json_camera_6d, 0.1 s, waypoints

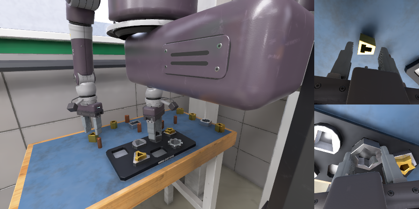R -7 119 597, 3 96 28, 43 -27 86, 50. L -274 110 611, 1 96 29, 93 9 -35, 48. Base. Camera 1134, -1 -96 -29
{"right": {"position": [-0.007, 0.119, 0.597], "rotation": [-0.903, -0.095, 0.418, 0.428, -0.269, 0.863], "gripper": 0.050}, "left": {"position": [-0.274, 0.110, 0.611], "rotation": [0.358, -0.275, 0.892, 0.934, 0.093, -0.346], "gripper": 0.048}, "base": [0.000, 0.000, 0.000]}

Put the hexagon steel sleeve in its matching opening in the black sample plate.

{"right": {"position": [-0.007, 0.125, 0.599], "rotation": [-0.903, -0.097, 0.418, 0.428, -0.269, 0.863], "gripper": 0.040}, "left": {"position": [-0.273, 0.117, 0.614], "rotation": [0.364, -0.274, 0.890, 0.931, 0.093, -0.352], "gripper": 0.048}, "base": [0.000, 0.000, 0.000]}
